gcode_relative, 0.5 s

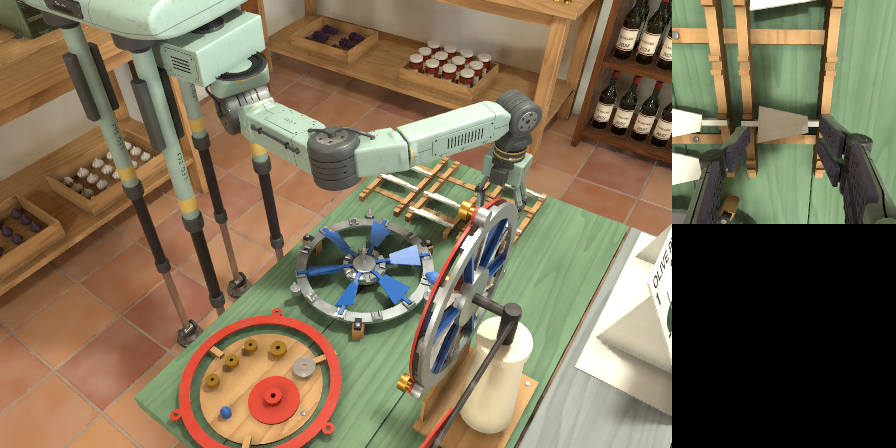R 799 158 67, 1 0 -100, 100 -3 1, 72. Base. Camera 1052 -776 907, -44 58 -69, 82 56 -5

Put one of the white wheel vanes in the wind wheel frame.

G91 G1 X-1.2 Y-1.1 Z-9.8 A0.0 B0.0 C-0.5 S72.2
